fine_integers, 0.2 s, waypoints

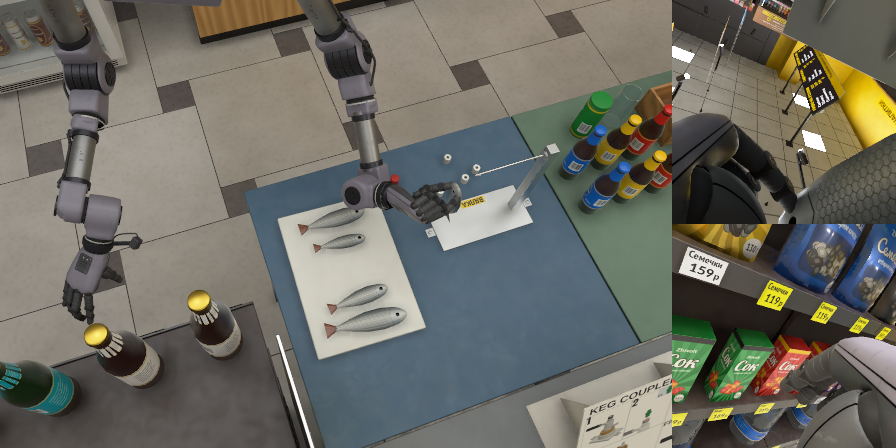R 525 -172 45, 21 -1 -98, 89 -40 20, 96, tips 15 -12 123, 26 105 124, 5 106 125, -16 106 122, -40 102 103. L 321 611 268, -29 82 49, -96 -24 -17, 3, tips 11 -33 123, 21 -58 125, 5 -45 62, -12 -43 56, -28 -40 51. Base. Camera 913 346 1340, -42 1 -91, -4 100 3
52532,-17239,4497,25171,16442,2658,9600,1506,-1206,12306,2592,10543,12444,500,10634,12532,-1610,10619,12174,-3972,10203,10318,32111,61102,26774,-10295,5854,15359,326,1129,-3333,12338,2145,-5835,12494,500,-4482,6245,-1177,-4275,5573,-2771,-3998,5059,0,0,0

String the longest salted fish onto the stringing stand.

52539,-17265,4503,25167,16437,2654,9600,1499,-1201,12307,2591,10539,12445,500,10631,12533,-1610,10615,12175,-3972,10200,10320,31956,61532,26846,-9787,5635,15557,0,2029,-6147,11129,1947,-3057,11008,500,-4484,6236,-1154,-4192,5633,-2741,-3963,5074,-3,15,1
